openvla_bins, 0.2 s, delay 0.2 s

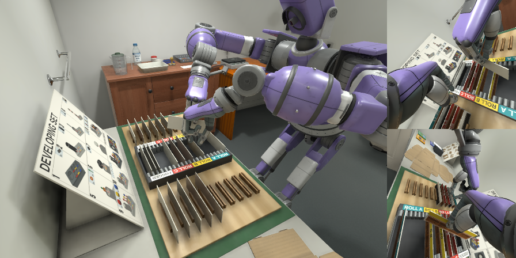R 6 -32 682, -17 88 44, -11 43 -90, 0, tips 15 40 124, 17 52 125, 6 45 63, -10 42 56. L 6 30 582, -12 87 47, 96 22 -16, 3, tips 15 -34 124, 15 -60 126, 6 -43 74, -10 -40 66. Base. Camera 1348, 0 -85 -52

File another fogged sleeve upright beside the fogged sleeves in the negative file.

126 131 128 125 153 138 0 128 128 128 128 128 128 128 128 128 128 128 128 133 145 121 132 107 110 7 128 128 128 128 128 128 128 128 128 128 128 128 128 128 128
